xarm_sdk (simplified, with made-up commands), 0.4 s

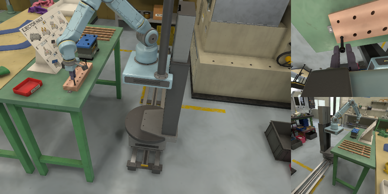R 421 387 908, 1 1 -100, 1 -100 -1, 15. Base. Camera -92 1323 1597, 8 -77 -63, -99 -14 4
arm.set_servo_cartesian([420.8, 386.5, 908.5, -179.3, -0.3, 0.4])
arm.set_gripper_position(175)
base.move(0.0, 0.0, 0.0)

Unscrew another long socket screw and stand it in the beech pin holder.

arm.set_servo_cartesian([420.7, 384.2, 938.6, -179.3, -0.3, 0.5])
base.move(0.0, -0.1, 0.0)
